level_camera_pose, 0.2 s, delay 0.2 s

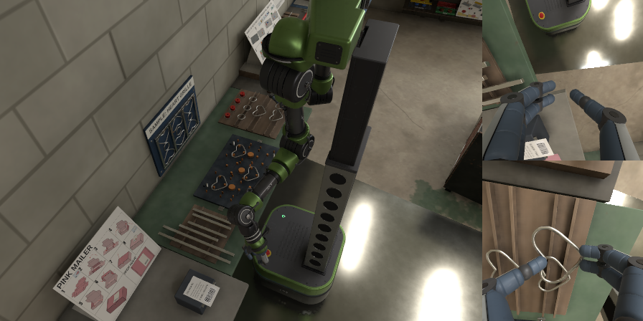R 181 1357 1554, 1 100 1, 98 -1 -18, 43, tips 0 -30 129, 12 30 131, -12 30 131. L 9 1291 609, 0 100 0, 71 0 -70, 22, tips 0 20 146, 12 -19 147, -12 -19 147. Base. Camera 2211, -3 76 65, 100 4 0
R545839638501600501598499482043t500500500i500500500m500500500 L502823402500600500571500430022t500500500i500500500m500500500 B500500500

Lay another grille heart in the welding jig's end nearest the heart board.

R537839616502600501586498552028t500509496i500492497m500492497
